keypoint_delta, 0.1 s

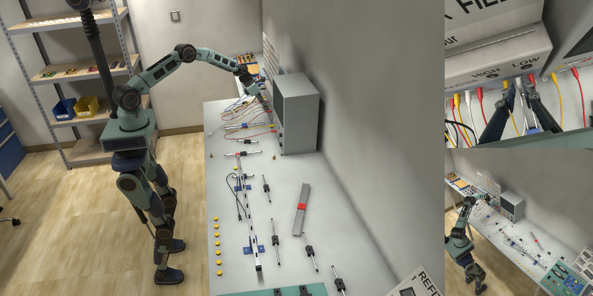R 171 869 1744, 49 87 4, 7 1 -100, 20. Base. Camera 994, -6 55 84, 99 10 0

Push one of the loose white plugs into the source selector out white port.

R499500500499501505500501493
